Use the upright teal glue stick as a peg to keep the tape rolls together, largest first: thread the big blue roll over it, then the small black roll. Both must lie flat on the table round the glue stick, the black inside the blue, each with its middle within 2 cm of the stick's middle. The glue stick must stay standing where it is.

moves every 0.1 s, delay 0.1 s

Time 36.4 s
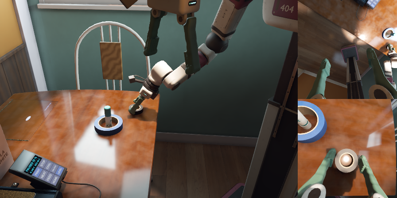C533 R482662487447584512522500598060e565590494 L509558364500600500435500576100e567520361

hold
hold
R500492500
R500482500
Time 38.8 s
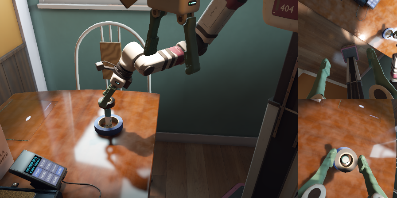C533 R457635456446584503505500600059e542588480 L509558364500600500435500576100e567520361

R501506501
R501514501
R500517500
R500519499
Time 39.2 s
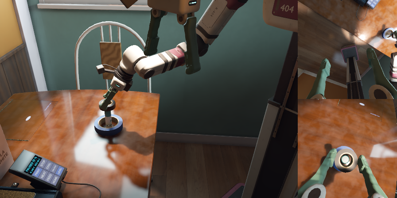C533 R457639457446584503505500600059e543589479 L509558364500600500435500576100e567520361

R501526499
R501531500
R501528500
R500523500
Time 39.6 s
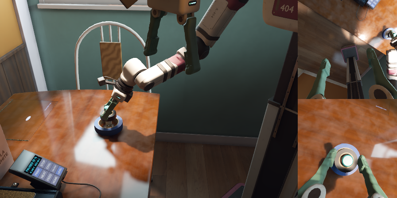C533 R457651457446584503505500600059e543590475 L509558364500600500435500576100e567520361

R501518500
R501512500
hold
hold
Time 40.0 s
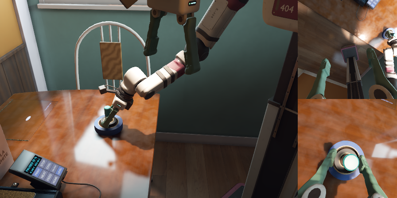C533 R457658457446584503505500600059e542590471 L509558364500600500435500576100e567520361

hold
hold
R500500500501500500513
hold
hold
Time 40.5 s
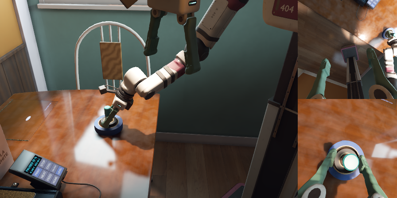C533 R457658457446584503505500600059e542590470 L509558364500600500435500576100e567520361

hold
hold
hold
R500495500499500500504
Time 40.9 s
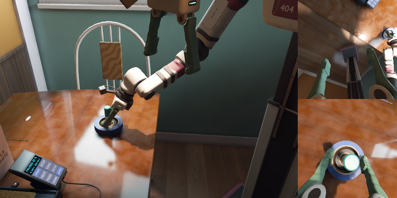C533 R457658457446584503505499600072e542590470 L509558364500600500435500576100e567520361

R501487500
R505477500500500500518
R512468500
R519462500500500500520
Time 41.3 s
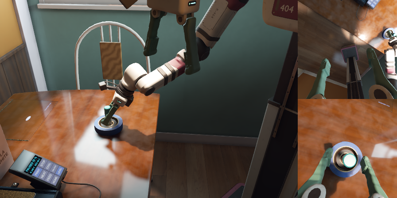C533 R458652457446584503505500600080e544590474 L509558364500600500435500576100e567520361

R524460499
R523462498
R520467499
R515475499
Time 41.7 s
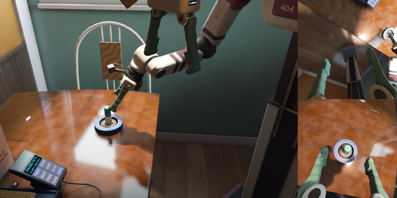C533 R467635456445584502505500600100e552591482 L510558364500600500435500576100e567520361

R510484499
R506491500
R503495500
hold
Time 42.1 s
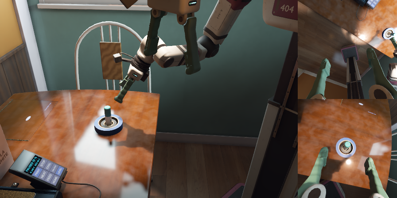C533 R472627456445584502505500600100e554591485 L509558364500600500435500576100e567520361

hold
hold
hold
hold
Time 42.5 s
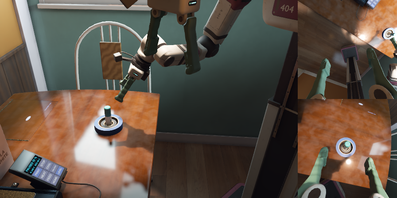C533 R473626456446584503505500600100e554591485 L509558364500600500435500576100e567520361

hold
hold
hold
hold
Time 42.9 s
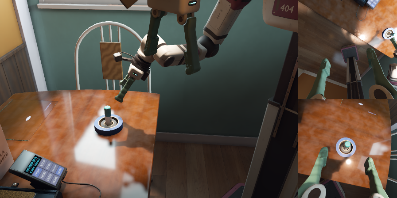C533 R472626456446584503505500600100e554591485 L509558364500600500435500576100e567520361

done
